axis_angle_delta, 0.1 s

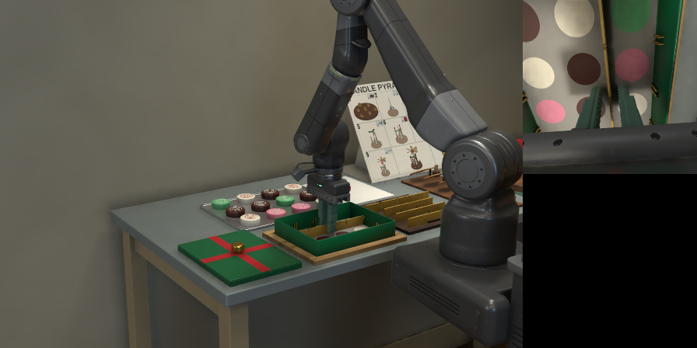R 487 89 24, 0 0 -100, 99 13 0, 20. Base. Camera -1036 982 685, 87 -41 -29, -43 -90 -1

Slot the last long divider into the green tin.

position: 0.0 0.0 1.3; rotation: 0.97 -0.23 -0.02 0.1
base: 0.0 0.0 0.0
